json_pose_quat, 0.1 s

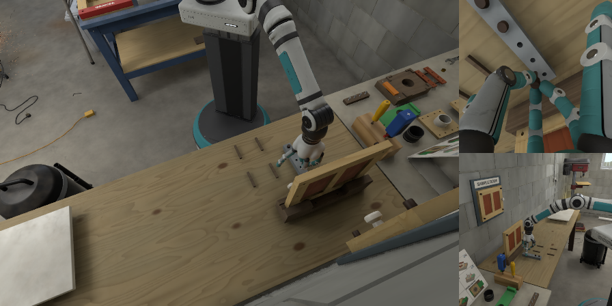R 512 571 85, 4 5 -100, 70 71 7, 10, tips 0 -13 146, 97 -31 142, 8 10 146, -8 11 146, -90 -30 145. Base. Camera 994 539 906, -43 -26 -86, -41 91 -7
{"arm": {"position": [0.512, 0.571, 0.085], "rotation": [0.010, 0.380, 0.924, 0.034], "gripper": 0.010, "thumb": [0.000, -0.013, 0.146], "index": [0.097, -0.031, 0.142], "middle": [0.008, 0.010, 0.146], "ring": [-0.008, 0.011, 0.146], "little": [-0.090, -0.030, 0.145]}, "base": [0.000, 0.000, 0.000]}

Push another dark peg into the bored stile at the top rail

{"arm": {"position": [0.530, 0.576, 0.098], "rotation": [0.030, 0.382, 0.918, 0.104], "gripper": 0.000, "thumb": [0.000, -0.007, 0.143], "index": [0.100, -0.032, 0.140], "middle": [0.004, 0.006, 0.143], "ring": [-0.004, 0.006, 0.143]}}
